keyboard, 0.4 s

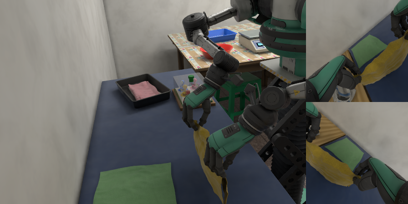R 94 460 722, -2 100 -6, -97 -4 -24, 1, tips 16 41 122, 21 56 124, 4 57 124, -12 54 121, -27 56 109. L 123 459 522, -3 100 4, 100 3 1, 1, tips 15 -38 123, 21 -52 125, 4 -55 124, -13 -49 122, -28 -51 109. Base. Camera 608, -5 44 90, 99 11 0

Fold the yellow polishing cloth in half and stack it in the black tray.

R> a10 r33 s1 x1 L> a11 r32 s1 x1
